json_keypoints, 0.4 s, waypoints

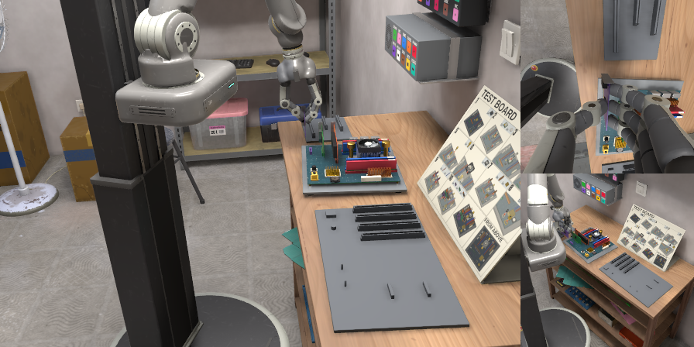R 274 359 130, 13 4 -99, 94 30 14, 0, tips 0 -10 174, 30 9 177, 0 9 177, -30 9 177. Base. Camera 713 -1104 717, -33 83 -46, 94 34 -7
{"arm": {"points": [258.8, 353.3, 248.5, 264.8, 355.5, 128.3, 283.7, 361.5, 131.0], "thumb": [0.0, -9.5, 174.5], "index": [30.3, 8.8, 176.9], "middle": [0.0, 8.8, 177.0], "ring": [-30.3, 8.8, 176.9]}, "base": [0.0, 0.0, 0.000]}

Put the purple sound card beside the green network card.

{"arm": {"points": [289.1, 307.6, 235.5, 295.6, 309.3, 115.2, 315.0, 315.3, 118.1], "thumb": [0.0, 20.3, 156.5], "index": [30.3, -7.5, 169.5], "middle": [0.0, -7.5, 169.6], "ring": [-30.3, -7.4, 169.5]}}
